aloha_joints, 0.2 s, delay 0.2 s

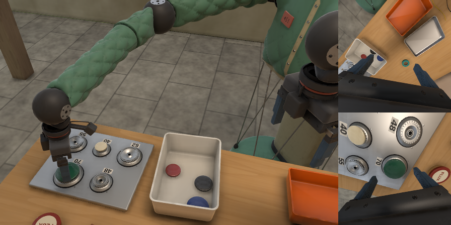R joints 87 -5 -93 40 86 -82 46, 1012 173 70, 9 0 -100, 0 100 0, 100. L joints -1 110 12 125 112 -87 37, 544 484 316, 0 0 -100, 0 100 0, 110. Torso joints 601. Camera 910 761 724, -26 -70 -66, -94 34 0
[-0.022, 1.921, 0.214, 2.179, 1.956, -1.517, 0.639, 1.00, 1.522, -0.088, -1.624, 0.697, 1.509, -1.429, 0.796, 0.91, 0.601]

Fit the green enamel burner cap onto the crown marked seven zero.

[-0.022, 1.921, 0.213, 2.179, 1.956, -1.516, 0.639, 1.00, 1.599, -0.010, -1.610, 0.860, 1.547, -1.494, 0.875, 0.91, 0.601]
